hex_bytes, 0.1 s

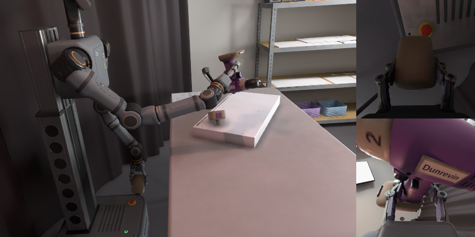R 230 286 1224, 56 -38 74, -49 57 66, 48. L -301 1007 1388, -3 100 -7, -99 -2 16, 72. Camera 1357, -2 39 92, 100 6 0

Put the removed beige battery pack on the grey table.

800800800800800800AF98008008008008008006A5
